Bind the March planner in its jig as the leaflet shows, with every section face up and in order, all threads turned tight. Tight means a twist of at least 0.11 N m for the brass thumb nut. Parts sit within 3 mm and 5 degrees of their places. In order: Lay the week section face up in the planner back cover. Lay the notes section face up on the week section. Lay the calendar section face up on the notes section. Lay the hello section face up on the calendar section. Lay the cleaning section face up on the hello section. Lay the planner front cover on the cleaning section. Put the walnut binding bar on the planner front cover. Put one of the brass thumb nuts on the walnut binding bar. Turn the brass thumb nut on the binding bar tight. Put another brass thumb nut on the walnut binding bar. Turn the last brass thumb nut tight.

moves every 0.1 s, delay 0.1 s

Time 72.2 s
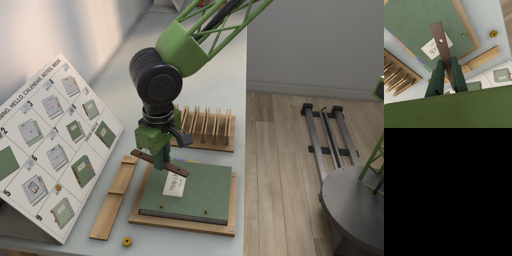C540 R485638374500600498455498411017e574511412

R526530460501480500500
R520524470501487500500
R514517480500493500500
R507508490500497500500
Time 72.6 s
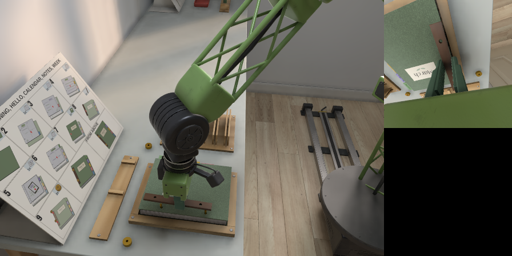C540 R496650358500600500483500401017e577515399

hold
hold
hold
hold
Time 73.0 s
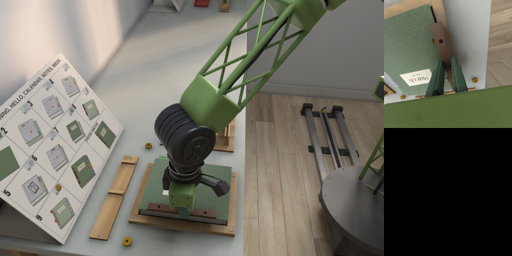C540 R498652355500600500486500401017e577516397

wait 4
R500501506
R501502512
R502502512
R502503507
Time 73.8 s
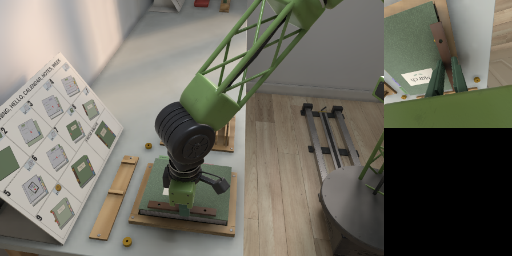C540 R498653358500600500486500401017e577516399

R500505503
R500508501
R500509500
R500508500
